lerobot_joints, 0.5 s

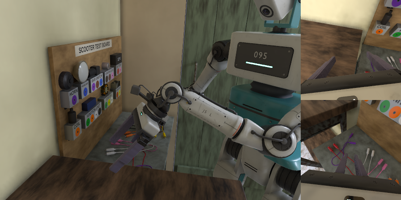R joints -5 35 -9 125 20 -74 25, 466 -282 834, 61 4 -79, 4 -100 -2, 28. L joints 51 -9 -42 71 16 -76 28, 640 -97 940, 58 -30 -76, -35 -93 10, 128. Torso joints 390. Base. Camera 859 468 1320, -49 -81 -33, -86 51 3
{"right_j1.pos": -5.2, "right_j2.pos": 34.6, "right_j3.pos": -9.0, "right_j4.pos": 125.2, "right_j5.pos": 20.5, "right_j6.pos": -74.2, "right_j7.pos": 24.6, "right_grip.pos": 22, "left_j1.pos": 50.7, "left_j2.pos": -8.5, "left_j3.pos": -42.3, "left_j4.pos": 71.4, "left_j5.pos": 16.0, "left_j6.pos": -75.5, "left_j7.pos": 28.2, "left_grip.pos": 100, "t1.pos": 389.9, "forward.pos": 0.0, "left.pos": 0.0, "turn_left.pos": 0.0}

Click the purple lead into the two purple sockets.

{"right_j1.pos": -2.6, "right_j2.pos": 44.6, "right_j3.pos": -11.4, "right_j4.pos": 120.7, "right_j5.pos": 38.7, "right_j6.pos": -68.1, "right_j7.pos": 5.3, "right_grip.pos": 22, "left_j1.pos": 50.7, "left_j2.pos": -8.5, "left_j3.pos": -42.3, "left_j4.pos": 71.3, "left_j5.pos": 16.0, "left_j6.pos": -75.5, "left_j7.pos": 28.2, "left_grip.pos": 100, "t1.pos": 389.9, "forward.pos": 0.0, "left.pos": 0.0, "turn_left.pos": 0.0}
